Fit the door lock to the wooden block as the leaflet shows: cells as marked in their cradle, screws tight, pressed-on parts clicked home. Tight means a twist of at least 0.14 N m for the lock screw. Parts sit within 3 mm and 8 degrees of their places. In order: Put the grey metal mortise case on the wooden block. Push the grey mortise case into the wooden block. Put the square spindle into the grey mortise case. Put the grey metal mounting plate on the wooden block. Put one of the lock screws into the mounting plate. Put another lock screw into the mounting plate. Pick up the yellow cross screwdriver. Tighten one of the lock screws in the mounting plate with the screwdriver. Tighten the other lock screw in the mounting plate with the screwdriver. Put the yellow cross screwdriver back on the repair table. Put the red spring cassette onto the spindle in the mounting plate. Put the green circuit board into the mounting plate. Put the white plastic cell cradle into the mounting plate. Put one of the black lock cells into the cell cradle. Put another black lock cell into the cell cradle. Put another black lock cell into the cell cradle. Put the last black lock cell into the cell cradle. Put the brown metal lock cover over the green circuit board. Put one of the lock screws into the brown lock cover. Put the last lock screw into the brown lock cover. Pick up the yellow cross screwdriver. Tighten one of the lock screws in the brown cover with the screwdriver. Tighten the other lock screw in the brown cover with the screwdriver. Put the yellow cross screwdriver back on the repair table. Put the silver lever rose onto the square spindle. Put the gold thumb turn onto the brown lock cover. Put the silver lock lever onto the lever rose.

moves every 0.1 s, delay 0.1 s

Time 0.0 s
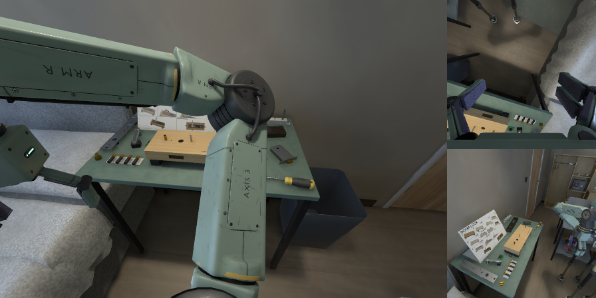C540 R430564290500600500404500473120e508534325 E484540

hold
R500497500
R500491500e500491500
R500485500e500484500
R500485500e500483501
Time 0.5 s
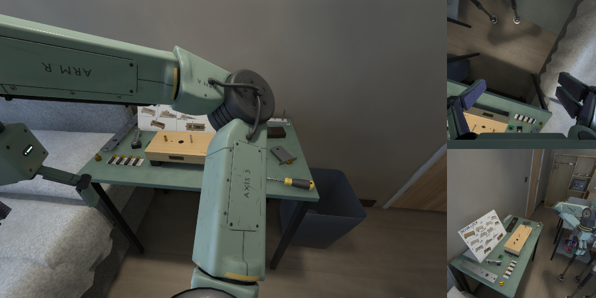C540 R430564291500600500404500473120e508535325 E484540

R500492500e500491500
hold
hold
hold
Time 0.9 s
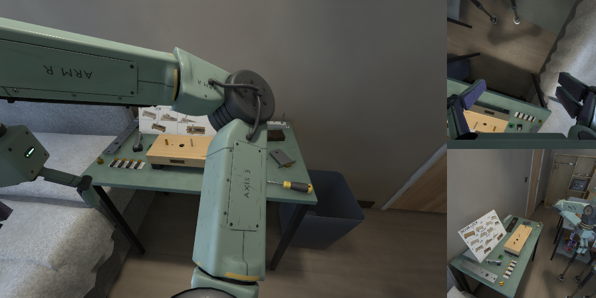C540 R430564290500600500404500473120e508534324 E484540

hold
R501500500500501500460
R508502503500504500460
R517505508500509500460
R533510515500517500460
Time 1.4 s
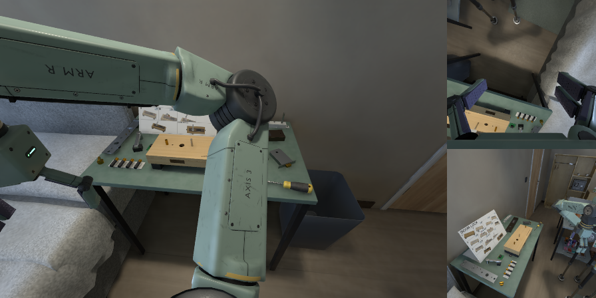C540 R432565291500600500403500477112e512535324 E484540

R546513521500525500466
R552515524500529500500
R555516526500531500500e566517476
R554517528500531499500e562516470
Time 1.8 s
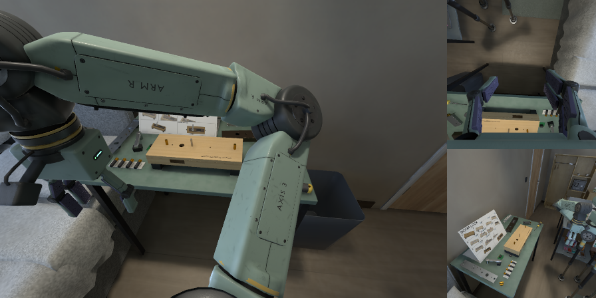C540 R452571300499600500401499515076e539542317 E484540

R554517531500531499500e562507456
R552517533500531499500e553504453
R551516535500531499500e543510459
R549517537500531500500e534502456
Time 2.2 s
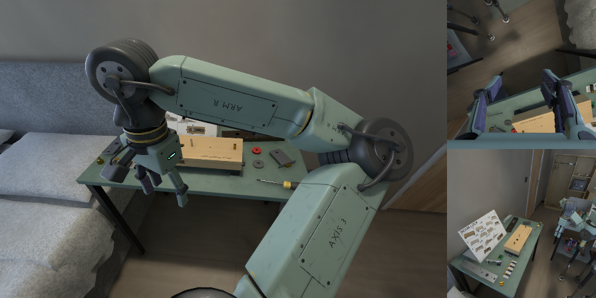C540 R478580316500600500423500563074e562547299 E484540

R548517540500532499500e527495457
R547516542501531499500e518499469
R545517544501531499500e512503480
R543517545501531499500
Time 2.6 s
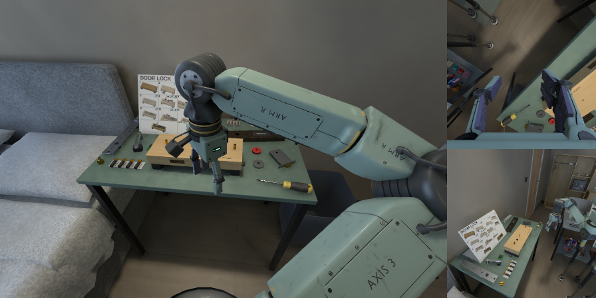C540 R496586331500600499455500589074e572548285 E484540

R543517547501532499500
R542516546501530500500
R543517546501531500500
R544518546501531499500
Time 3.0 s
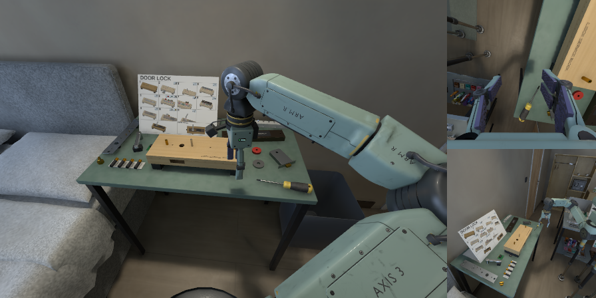C540 R515593351499600499500501600074e573550284 E484540

R544517545501531499500
R545517544501531499500
R546518543501532499500
R547518541501531499500
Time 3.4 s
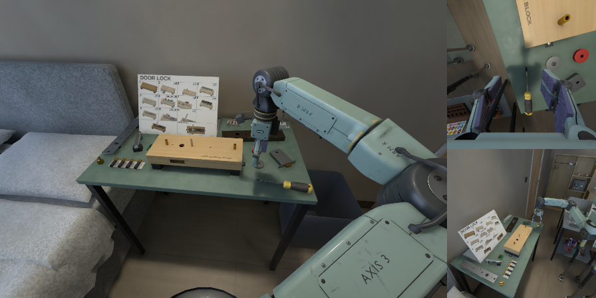C540 R538602372499600499551501586074e571552289 E484540

R547517541501531499500
R546517539501529499500
R543518536501528499500
R537519531501524498500
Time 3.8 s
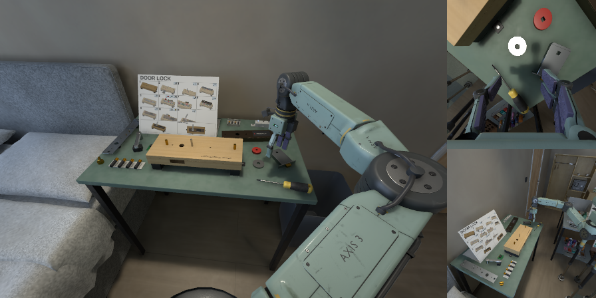C540 R558609387499600499583502555074e567557298 E484540

R529520525501519498500
R516520516501511499500
R505519508501505499500
R500511504
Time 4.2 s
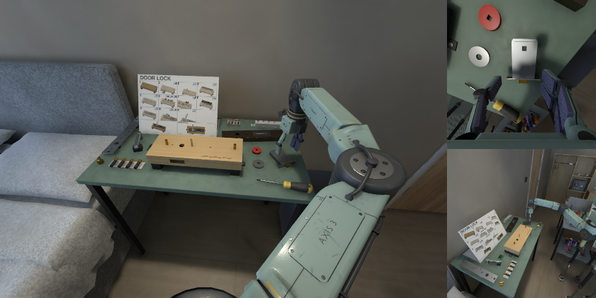C540 R567617394499600499592501538074e563562305 E484540

hold
hold
R499500500
hold
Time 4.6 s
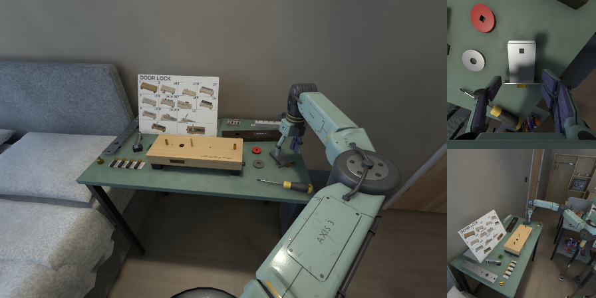C540 R567619395500600500592500538074e563563305 E484540

R499501500
R499506501
R500512502500501500500
R500518502
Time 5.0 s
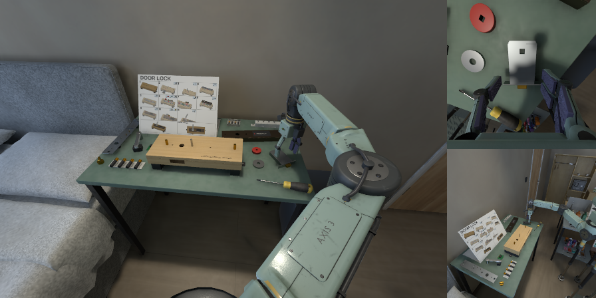C540 R567622395500600500593500537074e563564305 E484540

R500521501
R499519501
R500515500
R500509500
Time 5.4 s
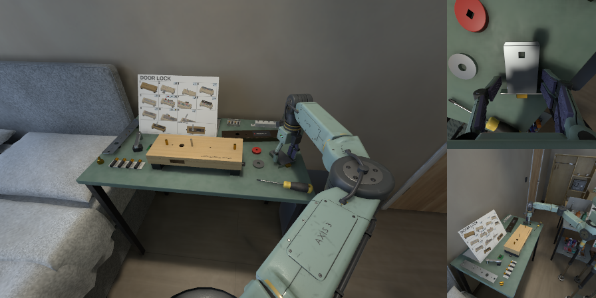C540 R567629395500600500593500537074e564568305 E484540

hold
hold
R500499500501500500460
R500499500501500500460
